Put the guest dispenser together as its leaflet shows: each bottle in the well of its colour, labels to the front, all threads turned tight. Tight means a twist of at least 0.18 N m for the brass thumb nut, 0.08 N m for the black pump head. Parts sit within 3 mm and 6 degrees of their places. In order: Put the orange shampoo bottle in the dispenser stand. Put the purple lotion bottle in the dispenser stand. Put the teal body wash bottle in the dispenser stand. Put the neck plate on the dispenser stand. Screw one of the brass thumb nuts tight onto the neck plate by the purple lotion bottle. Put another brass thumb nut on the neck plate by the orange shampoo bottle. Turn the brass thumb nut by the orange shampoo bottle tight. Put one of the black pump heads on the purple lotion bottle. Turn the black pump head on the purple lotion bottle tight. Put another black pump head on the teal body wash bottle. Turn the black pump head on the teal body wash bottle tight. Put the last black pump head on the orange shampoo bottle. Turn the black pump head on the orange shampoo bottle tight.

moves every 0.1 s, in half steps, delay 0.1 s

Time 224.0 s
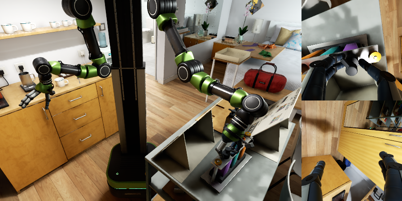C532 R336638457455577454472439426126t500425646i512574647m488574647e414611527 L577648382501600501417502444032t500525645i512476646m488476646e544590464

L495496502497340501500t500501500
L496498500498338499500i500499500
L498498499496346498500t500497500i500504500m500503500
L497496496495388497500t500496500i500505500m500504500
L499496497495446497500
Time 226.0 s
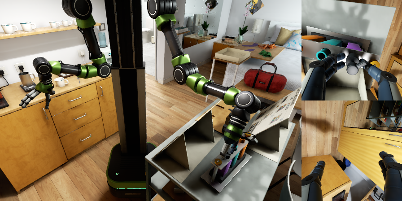C532 R336638457455577454472439426126t500425646i512574647m488574647e414611527 L577648382500600502449502414032t500526644i512477646m488477646e539596469

L498496499496346498500t500502501i500503501m500503501
L497496496494390499500i500504501
L499496497495446497500m500504501
L497498501498524499500t500496499i500502499m500502499
L498498504500588500500t500486496i500509497m500509497
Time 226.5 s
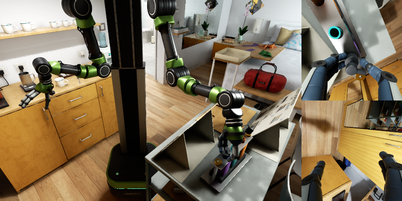C532 R336638457456577454472439426126t500425646i512574647m488574647e414611527 L577648382500600501510501401030t500527645i512480647m488480647e533600474

L498498504500630500500t500496500i500501500m500501500
L500498500497652501500t500499500i500503499m500502500
L498498499496658503500t500490497i500512496m500510497
L497498501498662504500t500487496m500511496
L497496501498662504500t500496499i500503499m500503499
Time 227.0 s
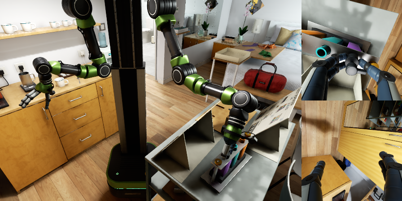C532 R336638457456577454472439426126t500425646i512574647m488574647e414611527 L577649382502600501424502435023t500523644i512482646m488483646e542592465

L496494503499654506500t500502501i500497501m500497501
L494494503499612506500t500503501i500496501m500496501
L494494503502566505500t500504500i500495500m500495500
Li500497500
Lt500500499i500498500
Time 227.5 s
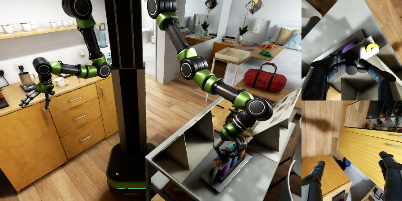C532 R336638457456577454472439426126t500425646i512574647m488574647e414611527 L577648382500600500400500500032t500527645i512477647m488478646e549580454

Lt500499500i500497500m500497500
Lm500497500
Lt500500501
L498498504t500501501
L498498504498494499500
L498498504498456499500
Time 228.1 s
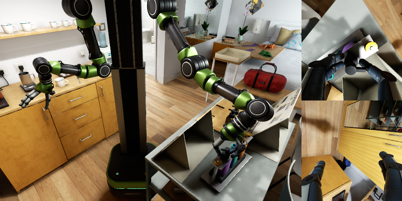C532 R336638457456577454472439426126t500425646i512574647m488574647e414611527 L577648382500600501400500502035t500527645i512474647m488475646e549580454

L499498502498412499500
L498498504500376500500
L498498504500360500500
L496498503497352501500
L497498501497350501500
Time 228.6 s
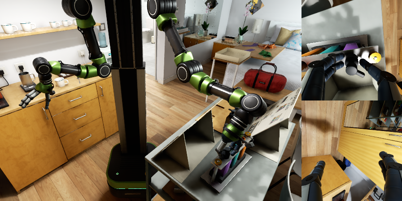C532 R336638457455577454472439426126t500425646i512574647m488574647e414611527 L577648382501600501420501440035t500527646i512474647m488474646e542593466

L497496501497350501500
L498496499497358501500t500496500i500504500m500503500
L498496499496398498500t500495500i500505500m500504500
Lt500495500i500505500
Lt500495500i500505500m500504500
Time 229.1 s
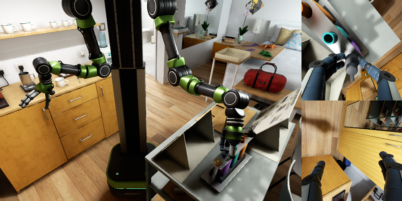C532 R336638457456577454472439426126t500425646i512574647m488574647e414611527 L577648382499600501498501400029t500523646i512478647m488477646e534600474

L497498501498502499500t500499500i500501500m500504501
L498498504500548500500m500504501
L498500504500596500500t500494498i500505499m500502499
L498498504500634500500t500483494i500512496m500509496
L499498502499646502500t500475489i500519493m500515494
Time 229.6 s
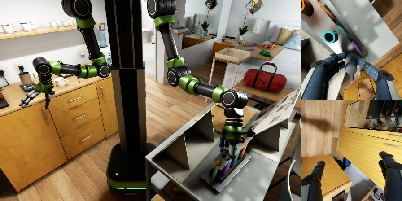C532 R336638457456577454472439426126t500425646i512574647m488574647e414611527 L577648382500600501474501403025t500522646i512479647m488481647e537598471

L498496499496628503500i500519493m500515494
L497496501496600503500
L497494501498562504500t500479491
L499494502499532502500
hold
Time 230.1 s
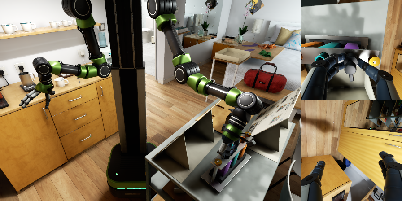C532 R336638457456577454472439426126t500425646i512574647m488574647e414611527 L577649382500600500417500444022t500519645i512479646m488481646e544591464

hold
hold
hold
L499496502500516500500
L499496502500530500500
L499494502500530500500
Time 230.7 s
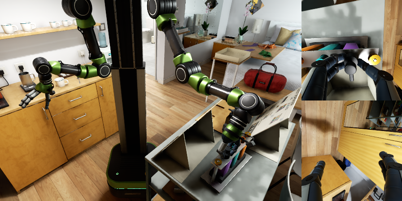C532 R336638457456577454472439426126t500425646i512574647m488574647e414611527 L577649382500600500413500450022t500519645i512479646m488481646e545589463

hold
hold
hold
hold
Lt500484494i500514495m500511496
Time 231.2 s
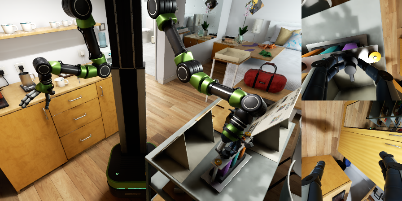C532 R336638457456577454472439426126t500425646i512574647m488574647e414611527 L577649382500600500409501459022t500519645i512479647m488481646e545588461

Lt500495499i500505499m500504499
Lt500501500i500499500m500499500
Lt500502500i500498500m500498500
Lt500503500i500497500m500497500
L499498502500502500500t500503500i500496500m500496500
Lt500504500i500496500m500495500
Lt500504500
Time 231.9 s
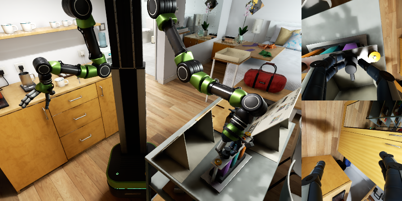C532 R336638457456577454472439426126t500425646i512574647m488574647e414611527 L577648382500600500408500460030t500524645i512476647m488477646e546588461

L498498504
hold
L498494504
L498468504
L498442504t500504500i500496500m500495500
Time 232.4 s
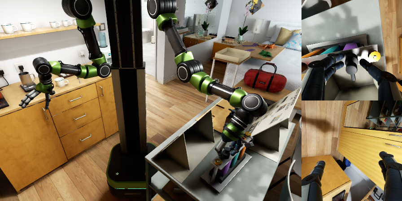C532 R336638457456577454472439426126t500425646i512574647m488574647e414611527 L577647382500600500408500460036t500527645i512474647m488474646e545588461

L502424510500496500500t500513500i500487500m500487500
L508424523500490500500i500488500
L527438555500476500500
L548454593500462500500
L569470630499448502500
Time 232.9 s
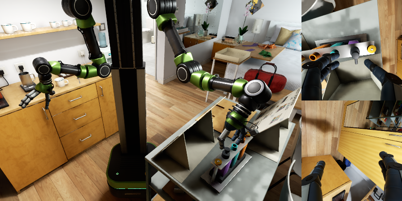C532 R336638457456577454472439426126t500425646i512574647m488574647e414611527 L580634388501600500413500451061t500540645i512462647m488462646e545592466

L581482654499438502500
L588490667501432503500
L590494672502430501500
L590498672504428500500
L590500672505426498500
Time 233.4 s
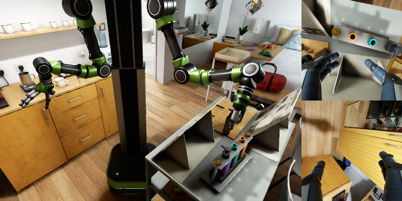C532 R336638457456577454472439426126t500425646i512574647m488574647e414611527 L598632420499600499443499418062t500540645i512461647m488461646e544602487

L591500670507424499500
L589502670507424499500
L588510667508424498500
L581518659508426498500
L566528628508438498500
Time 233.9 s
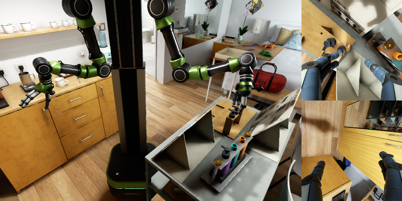C532 R336638457456577454472439426126t500425646i512574647m488574647e414611527 L616634453499600503492503400062t500540645i512461647m488461646e543606501

L548534593506452497500
L525528554
L513516527504486497500
hold
hold
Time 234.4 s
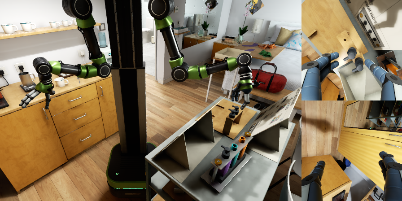C532 R336638457456577454472439426126t500425646i512574647m488574647e414611527 L622638465499600506513506401062t500540645i512461647m488461646e542607504

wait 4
L497498501
L496498500
hold
hold
hold
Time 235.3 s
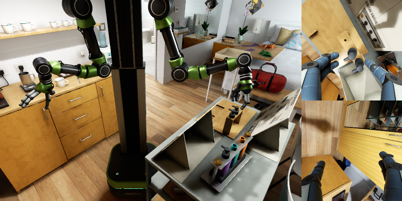C532 R336638457456577454472439426126t500425646i512574647m488574647e414611527 L622638465499600506513506401062t500540645i512461647m488461646e542607504

L499516502
L499534502498498499500
L496552503
L496558503t500496500i500504500m500504501
L498558504t500488500i500512500m500512501
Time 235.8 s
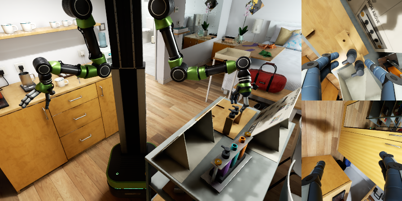C532 R336638457456577454472439426126t500425646i512574647m488574647e414611527 L622645465499600506514506401061t500540645i512462647m488462646e540608505

L499550502t500488500i500512500m500512500
L499536502t500488500i500512500m500512500
Lt500488500i500512500m500512500
Lt500493499i500506499m500506499
Lt500498500i500503500m500503500
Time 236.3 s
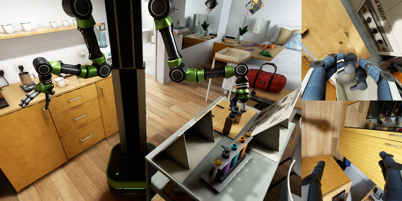C532 R336638457456577454472439426126t500425646i512574647m488574647e414611527 L622652465499600506514506401027t500522645i512478647m488479647e539608505

Lt500497499i500503499m500503499
Lt500488496i500510497m500509497
Lt500479491i500517494m500516494
Lt500477490i500519493m500519493
Lt500479491m500518494
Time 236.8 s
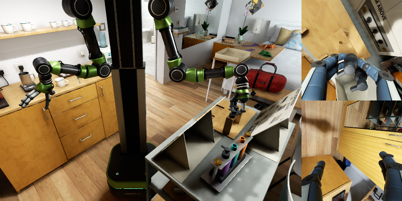C532 R336638457456577454472439426126t500425646i512574647m488574647e414611527 L622652465499600506514506401022t500519644i512480646m488480646e539608505

Lt500480492
hold
hold
hold
L499468502t500481493i500517494m500517494
L499436502
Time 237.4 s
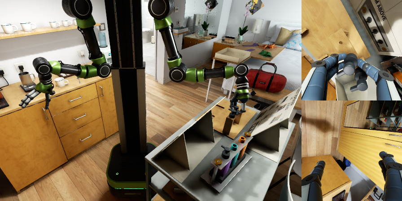C532 R336638457456577454472439426126t500425646i512574647m488574647e414611527 L622652465499600506514506401022t500519644i512480646m488481646e539608505

L499388502t500482493
L497356501500498500500m500516494
L496344498500496500500i500516494
L493350492499494502500
L485374476497494501500
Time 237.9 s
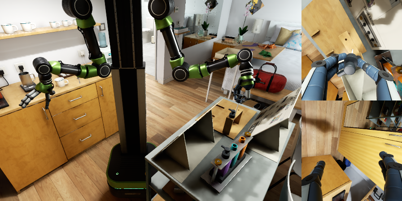C532 R336638457455577454472439426126t500425646i512574647m488574647e414611527 L622626464500600505516505401022t500519644i512480646m488481646e545606503

L478396456
L466422428497500501500
L456438404496502500500
L443456377494506499500
L436468357493508501500t500483494i500515495
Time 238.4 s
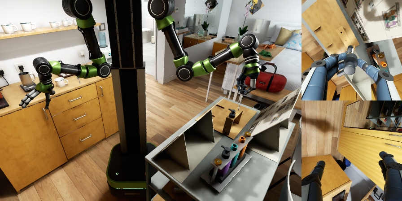C532 R336638457455577454472439426126t500425646i512574647m488574647e414611527 L616611449500600503516503401022t500519644i512480646m488481646e549603496

L428480342496512500500
L425490333497512501500
L423498330502512501500
L423502330503510499500m500515495
L426510336504508500500
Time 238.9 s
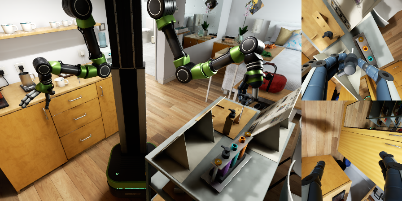C532 R336638457455577454472439426126t500425646i512574647m488574647e414611527 L602609416499600503509503400022t500520644i512480646m488481646e547599481

L430520350504504500500t500483494
L445532382
L460538418503498499500
L476532456
hold
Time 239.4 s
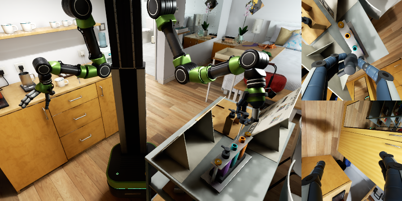C532 R336638457456577454472439426126t500425646i512574647m488574647e414611527 L592615393499600506508506400022t500520644i512480646m488481646e544595470

L496506495498498499500
Lt500484494i500514495m500514495
hold
hold
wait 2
L498498504
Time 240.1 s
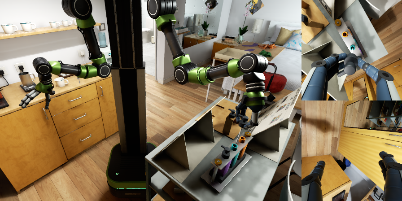C532 R336638457456577454472439426126t500425646i512574647m488574647e414611527 L591616393500600506508506401022t500520644i512480646m488481646e543595470

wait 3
L496510503500504500500
L494522503500508500500
L494544503500508500500
L495562504
L496576503
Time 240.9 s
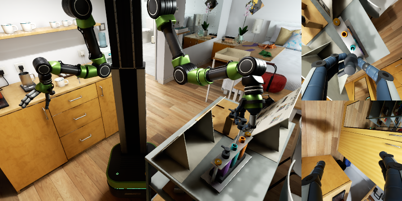C532 R336638457456577454472439426126t500425646i512574647m488574647e414611527 L591621393500600506505506400022t500520644i512480646m488481646e542596472

L498582504
L498576504
L498566504
L498546504
hold
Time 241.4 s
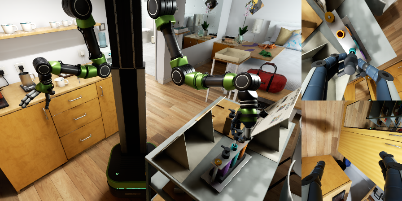C532 R336638457456577454472439426126t500425646i512574647m488574647e414611527 L591636393500600506505506400022t500520644i512480646m488481646e540599475

hold
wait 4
L497498501
L497500501500502500500
L497504501
L496508503
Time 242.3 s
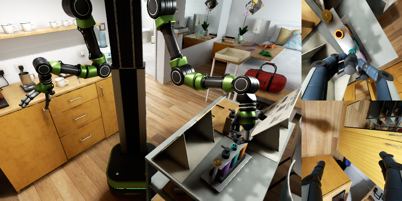C532 R336638457456577454472439426126t500425646i512574647m488574647e414611527 L591637393500600506504506400022t500520644i512480646m488481646e540599475

L496510503
L498512504
L499514502
L499514502
L499514502
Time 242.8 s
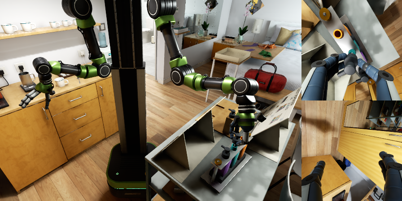C532 R336638457456577454472439426126t500425646i512574647m488574647e414611527 L590640393500600506504506400022t500520644i512480646m488481646e539599475

L498514504
L498514504
L499514502
L499512502
L499512502
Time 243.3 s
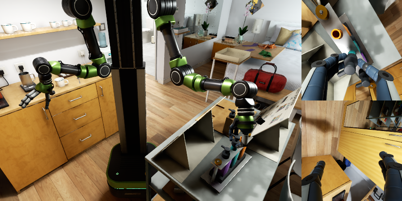C532 R336638457456577454472439426126t500425646i512574647m488574647e414611527 L590643393500600506504506400022t500520644i512480646m488481646e539600476

L499512502
L499514502
L499512502
L498508504
hold
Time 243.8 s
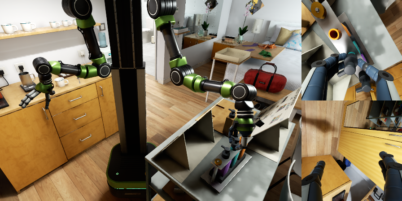C532 R336638457456577454472439426126t500425646i512574647m488574647e414611527 L590646393500600506504506400022t500520644i512480646m488481646e539600476

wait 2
L499500502
hold
L499500502500510500500
L496500503500544500500
L496502503500582500500
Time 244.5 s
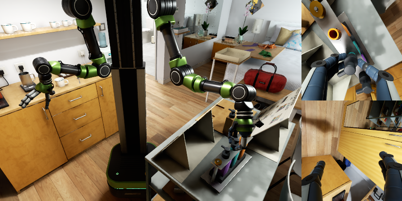C532 R336638457456577454472439426126t500425646i512574647m488574647e414611527 L590646393500600506503506400022t500520644i512480646m488481646e539600476

L496502503498612499500
L496502503497626501500
L496500503499630502500
L498500504499632502500
L498500504499632502500
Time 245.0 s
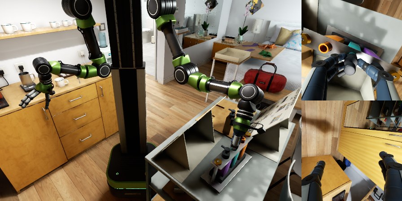C532 R336638457456577454472439426126t500425646i512574647m488574647e414611527 L590647393505600504432507427022t500520644i512480646m488481646e546593470

L497500505500624504500t500489496i500510497m500510496
L498498504497590510500t500497499i500503499m500503499
L499496502497542514500t500501500i500499500m500499500
L502496501498468512500t500502500i500498500m500498500
L500498500499406506500t500503500i500497500m500497500
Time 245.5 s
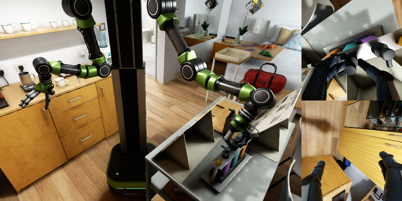C532 R336638457456577454472439426126t500425646i512574647m488574647e414611527 L590647393502600500402502480025t500522645i512479646m488480646e552587464

L499498502499366502500t500503500i500497500m500497500
L496496503499348502500i500497500
L496496503497340501500
L497496501497338501500m500499500
L498496499496338498500m500499500
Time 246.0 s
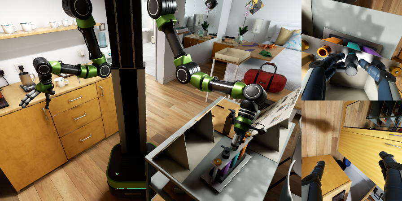C532 R336638457455577454472439426126t500425646i512574647m488574647e414611527 L591647393500600502456502410032t500525645i512475646m488476646e542598476

L498496499496350498500t500497501i500504501m500504501
L497496496495394497500
L499496497495452497500t500496500i500505500
L498496499496530498500t500497499m500503499
L498498504501592498500t500489496i500509497m500508497
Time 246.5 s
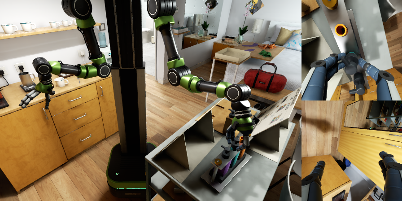C532 R336638457456577454472439426126t500425646i512574647m488574647e414611527 L590646393499600500530500405026t500523646i512478647m488480647e536602479

L498498504501634498500t500485495i500513496m500511496
L499498502498652499500
L498496499496660503500t500486495i500513496m500510497
L498496499496662503500t500490497i500509497m500507498
L497496501498662504500t500497499i500503499m500502499
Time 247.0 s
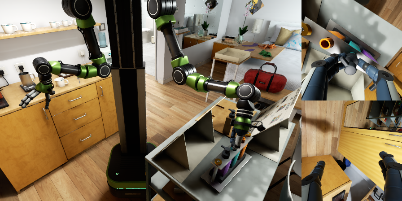C532 R336638457456577454472439426126t500425646i512574647m488574647e414611527 L590647393501600501444502418022t500520645i512479647m488482646e546595472

L497494501498640504500t500501500i500499500m500499500
L497494501498556504500t500502500i500498500m500498500
L497496501498462504500t500503500i500497500m500497500
L497498501501390503500t500504500i500496500m500497500
L496498503501356503500i500497500m500497500
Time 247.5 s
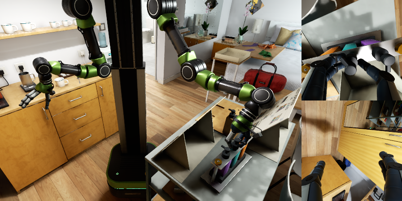C532 R336638457455577454472439426126t500425646i512574647m488574647e414611527 L591647393501600500412501452029t500523645i512476647m488478646e549591469

L496496503499344502500m500498500
L496496503498340499500m500498500
L497496501498338499500t500501500m500498500
L498496499496350498500t500496501i500506500m500504501
L499496497495394497500
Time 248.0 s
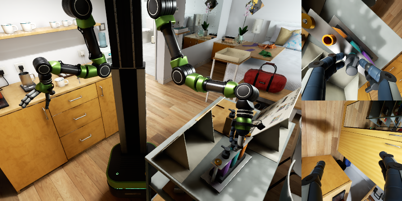C532 R336638457456577454472439426126t500425646i512574647m488574647e414611527 L590647394499600502499502400034t500526645i512474647m488475646e538601478

L499496497496452495500m500505500
L498498499499530497500t500498499i500502499m500502499
L496500503501592498500t500492497i500507498m500506498
L499498502500634500500t500490497i500508498m500507498
L499498502497652501500t500493498i500507498m500505499
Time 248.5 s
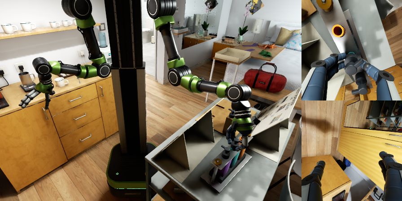C532 R336638457456577454472439426126t500425646i512574647m488574647e414611527 L590647393500600501504501400024t500521645i512479647m488481646e539601478

L500496500496660503500t500491497i500508497m500506498
L498496499496662503500t500494498i500506498m500505498
L497496501496662503500t500498500i500502500m500501500
L495496502498652504500t500501500i500499500m500499500
L495494502500608504500t500502500i500497500m500497500
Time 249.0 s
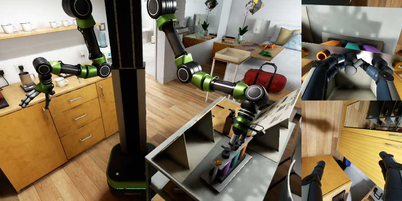C532 R336638457456577454472439426126t500425646i512574647m488574647e414611527 L591647393502600500414502450024t500521645i512479647m488481646e550589467

L495496502500562504500t500503500i500496500m500496500
Lt500504500i500496500m500496500
Lt500503500
Lm500498500
L498496504m500499500
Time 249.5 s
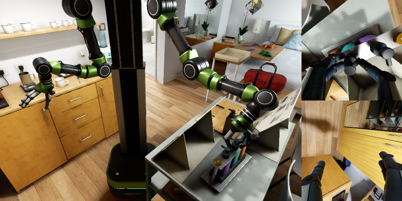C532 R336638457456577454472439426126t500425646i512574647m488574647e414611527 L590647393500600499401500484033t500526645i512474647m488476646e553585463

Lm500499500
Lm500499500
Lt500501500
L500496504501500498500
L501494503501470498500
L501496503501422498500
L499498502501378498500
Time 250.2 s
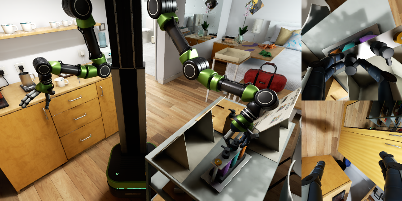C532 R336638457456577454472439426126t500425646i512574647m488574647e414611527 L590647393500600500403500477035t500527645i512474647m488475646e552587465

L499498502500354500500
L496496503498344499500
L496496503497340501500
L496496500496338498500
L498496499496338498500i500501499
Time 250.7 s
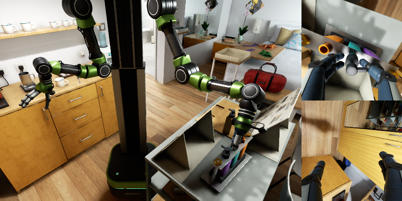C532 R336638457455577454472439426126t500425646i512574647m488574647e414611527 L591647394500600503467502406035t500527645i512474647m488475646e541599476

L497496496495370497500t500496500i500506499m500504500
L499496497495418497500i500505500
L498498499496492498500t500496500m500504500
L499498502498564499500t500496500i500504500m500504500
L498500504500618500500t500497499i500502499
